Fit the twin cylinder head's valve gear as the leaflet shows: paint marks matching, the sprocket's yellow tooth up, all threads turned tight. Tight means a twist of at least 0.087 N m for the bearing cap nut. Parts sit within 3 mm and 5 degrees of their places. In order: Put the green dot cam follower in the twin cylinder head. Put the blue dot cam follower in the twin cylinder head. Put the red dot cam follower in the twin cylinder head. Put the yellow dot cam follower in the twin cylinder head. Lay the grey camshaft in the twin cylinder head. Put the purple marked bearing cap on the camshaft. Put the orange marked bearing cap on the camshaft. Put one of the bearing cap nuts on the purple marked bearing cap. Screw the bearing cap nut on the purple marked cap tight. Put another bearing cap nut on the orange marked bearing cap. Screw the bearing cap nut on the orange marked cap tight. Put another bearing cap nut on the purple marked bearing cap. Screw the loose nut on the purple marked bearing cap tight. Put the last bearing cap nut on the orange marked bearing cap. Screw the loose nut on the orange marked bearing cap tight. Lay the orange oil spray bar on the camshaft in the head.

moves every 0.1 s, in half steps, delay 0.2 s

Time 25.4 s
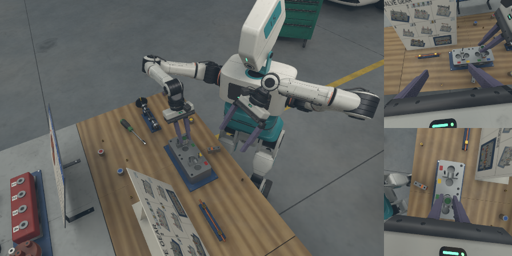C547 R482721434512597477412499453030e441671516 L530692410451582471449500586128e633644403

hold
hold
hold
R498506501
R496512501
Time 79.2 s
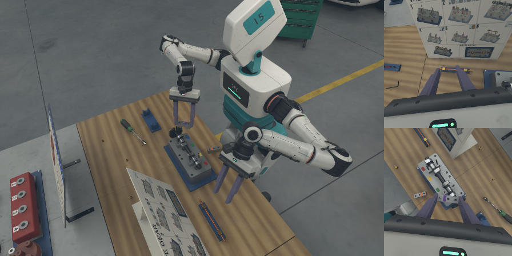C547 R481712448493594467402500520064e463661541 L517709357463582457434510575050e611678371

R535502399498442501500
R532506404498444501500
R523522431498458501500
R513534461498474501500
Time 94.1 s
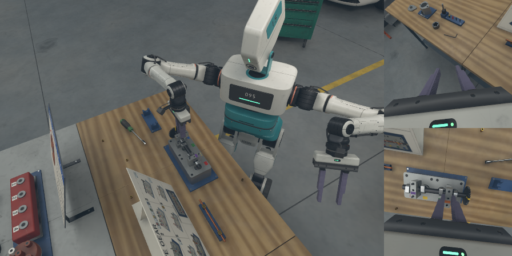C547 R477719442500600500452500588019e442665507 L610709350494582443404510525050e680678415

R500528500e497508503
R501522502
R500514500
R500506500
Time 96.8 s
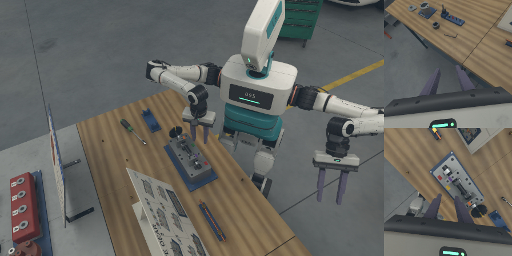C547 R500716429500600501404500527042e453660485 L610709350494582443404510525050e680678415

R559518465500438500500
R557526465498438501500
R558532467497440499500
R554536469499440498500
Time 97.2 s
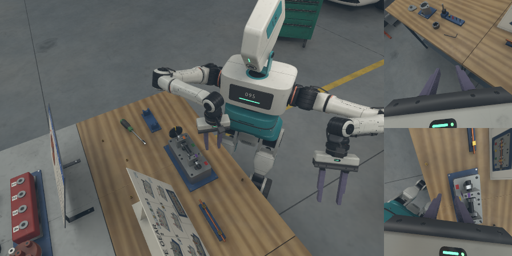C547 R514718420500600501402500480042e461662472 L610709350494582443404510525050e680678415

R553538469499438498500
R553540469499438498500
R553540469497440499500
R553540469497440499500e545520466
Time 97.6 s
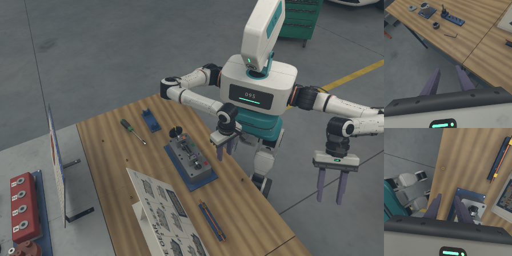C547 R527726413500600501423501437042e470667461 L610709350494582443404510525050e680678415

R553540469497438499500
R550542473497438499500
R548544473499442498500
R537546480500454500500
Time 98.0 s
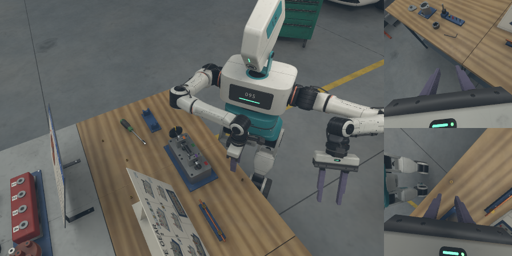C547 R538735406500600500460501408042e480673453 L610709350494582443404510525050e680678415

R523544487498468501500
R509526495497482499500
R501508497
R500500500
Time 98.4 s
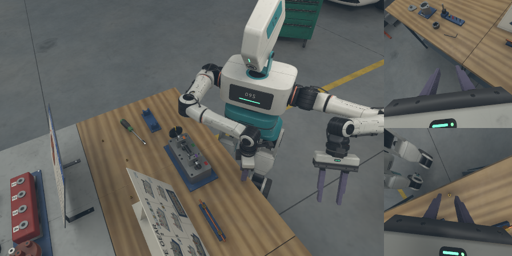C547 R546745401500600501495501400042e488679448 L610709350494582443404510525050e680678415

hold
R500502500
R497516497
R496530495501502502500
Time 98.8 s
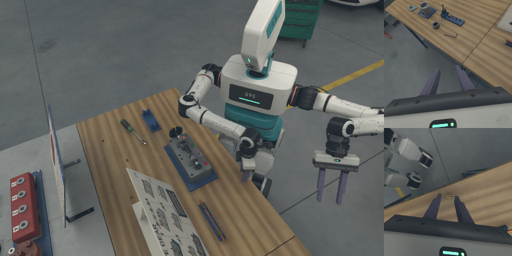C547 R547747401501600500498500400042e487680448 L610709350494582443404509525050e680678415

R496534495
R499530498
R500518500
hold
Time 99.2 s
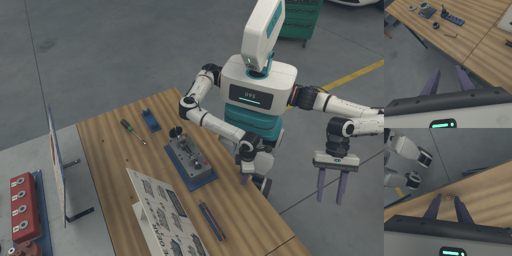C547 R546752400500600500497500400042e488682448 L610709350494582443404509525050e680678415

hold
hold
R500500500500500500460
R500500500500500500460
R500500500500500500460
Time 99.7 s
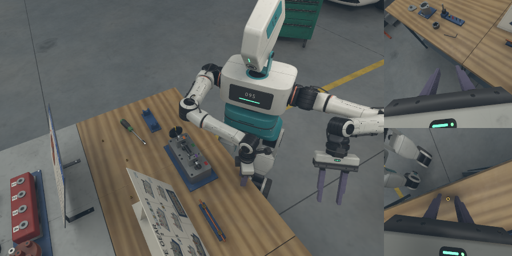C547 R546754400500600500497500400042e488683447 L610709350494582443404509525050e680678415

R500500500500500500470
hold
hold
hold
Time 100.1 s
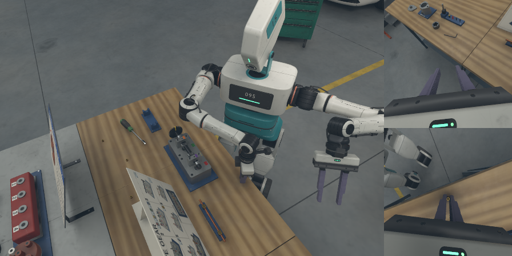C547 R546754400500600500497500400009e488683447 L610709350494582443404510525050e680678415

hold
R500482500500498500500
R496462501500494500500
R481444507500480500500
R464432512500464500500
R446432516500450500500
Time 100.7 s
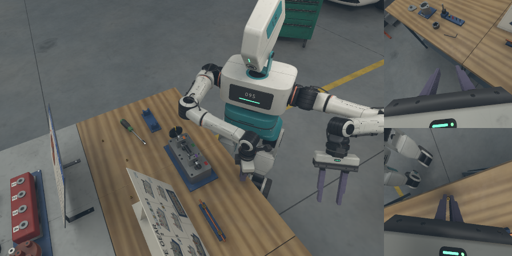C547 R545749401500600500502500400009e487681448 L610709350494582443404509525050e680678415

R438436521502440499500
R434436523502436499500
R434438523501436502500
R433438521501436502500
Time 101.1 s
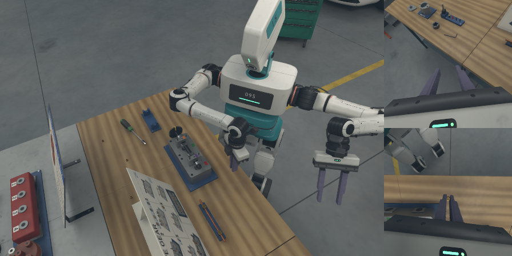C547 R533733405501600500541499409009e478675453 L610709350493582443404509525050e680678415

R432442524503436501500e458468542
R428448525500436500500e458464546
R423458527500436500500e455470551
R418474527501436502500e454482554
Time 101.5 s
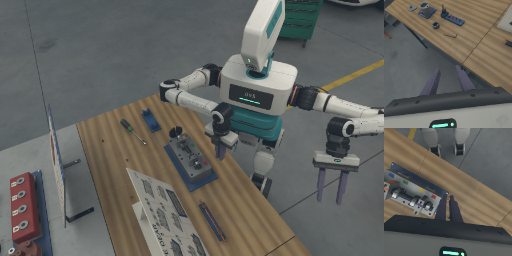C547 R518720410500600500580500440009e468670462 L610709350493582443404509525050e680678416

R420492526501438502500e456500549
R439516521503452501500
R463532514503468501500
R483524506500482500500
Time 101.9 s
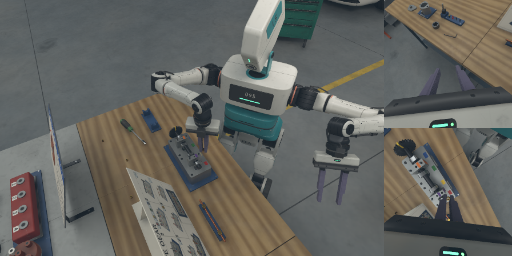C547 R500716417500600499598500483009e457666474 L610709350494582443404509525050e680678416

hold
R499500498
hold
hold
